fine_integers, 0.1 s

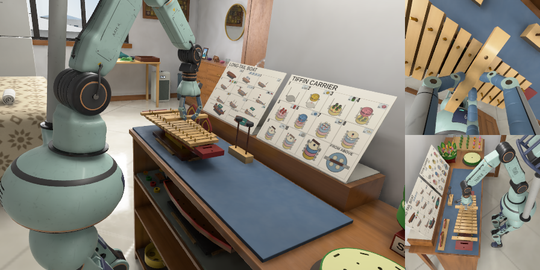R 399 146 164, 1 -1 -100, 1 -100 1, 29, tips 0 -24 146, 19 12 146, -19 11 146. Base. Camera -144 -860 501, 49 80 -34, 86 -50 7
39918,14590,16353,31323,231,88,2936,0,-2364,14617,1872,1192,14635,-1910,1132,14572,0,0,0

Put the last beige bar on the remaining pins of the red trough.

39749,20003,16553,31411,94,79,1485,0,-1323,14222,1578,559,14420,-1613,443,14331,2,0,0
